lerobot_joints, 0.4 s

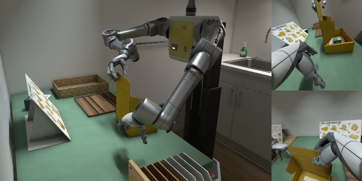R joints 71 42 -86 124 15 -62 138, 589 80 1074, 10 66 -74, 99 -11 4, 26, tips 15 30 134, 25 72 135, 6 72 135, -12 72 131. L joints 70 54 -123 45 5 71 74, 651 364 896, -25 -20 -95, -30 95 -12, 104, tips 9 10 133, 24 -107 136, 7 -112 135, -12 -113 131. Torso joints 801. Base. Camera 1070 1127 1396, -46 -83 -33, -88 48 0
{"right_j1.pos": 70.9, "right_j2.pos": 41.8, "right_j3.pos": -85.6, "right_j4.pos": 123.6, "right_j5.pos": 14.9, "right_j6.pos": -62.2, "right_j7.pos": 138.0, "right_grip.pos": 25, "right_thumb_x.pos": 15.1, "right_thumb_y.pos": 29.7, "right_thumb_z.pos": 134.0, "right_index_x.pos": 24.8, "right_index_y.pos": 71.7, "right_index_z.pos": 135.4, "right_middle_x.pos": 6.5, "right_middle_y.pos": 71.9, "right_middle_z.pos": 135.3, "right_ring_x.pos": -11.6, "right_ring_y.pos": 72.2, "right_ring_z.pos": 131.3, "left_j1.pos": 69.5, "left_j2.pos": 53.7, "left_j3.pos": -123.0, "left_j4.pos": 44.7, "left_j5.pos": 5.4, "left_j6.pos": 70.5, "left_j7.pos": 74.4, "left_grip.pos": 100, "left_thumb_x.pos": 8.7, "left_thumb_y.pos": 10.3, "left_thumb_z.pos": 132.8, "left_index_x.pos": 24.5, "left_index_y.pos": -107.3, "left_index_z.pos": 136.3, "left_middle_x.pos": 6.9, "left_middle_y.pos": -112.2, "left_middle_z.pos": 135.1, "left_ring_x.pos": -11.5, "left_ring_y.pos": -113.5, "left_ring_z.pos": 131.5, "t1.pos": 801.5, "forward.pos": 0.0, "left.pos": 0.0, "turn_left.pos": 0.0}

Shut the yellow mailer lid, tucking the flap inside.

{"right_j1.pos": 70.9, "right_j2.pos": 41.7, "right_j3.pos": -85.7, "right_j4.pos": 123.6, "right_j5.pos": 15.0, "right_j6.pos": -62.3, "right_j7.pos": 137.9, "right_grip.pos": 25, "right_thumb_x.pos": 14.8, "right_thumb_y.pos": 29.4, "right_thumb_z.pos": 133.7, "right_index_x.pos": 24.3, "right_index_y.pos": 71.0, "right_index_z.pos": 135.0, "right_middle_x.pos": 5.8, "right_middle_y.pos": 71.9, "right_middle_z.pos": 135.3, "right_ring_x.pos": -10.9, "right_ring_y.pos": 72.0, "right_ring_z.pos": 130.8, "left_j1.pos": 67.2, "left_j2.pos": 43.3, "left_j3.pos": -123.8, "left_j4.pos": 33.7, "left_j5.pos": 3.3, "left_j6.pos": 77.7, "left_j7.pos": 66.4, "left_grip.pos": 100, "left_thumb_x.pos": 8.5, "left_thumb_y.pos": 10.1, "left_thumb_z.pos": 132.7, "left_index_x.pos": 24.8, "left_index_y.pos": -111.6, "left_index_z.pos": 134.9, "left_middle_x.pos": 6.9, "left_middle_y.pos": -112.3, "left_middle_z.pos": 135.1, "left_ring_x.pos": -11.6, "left_ring_y.pos": -113.6, "left_ring_z.pos": 131.5, "t1.pos": 801.7, "forward.pos": 0.0, "left.pos": -0.1, "turn_left.pos": 0.0}
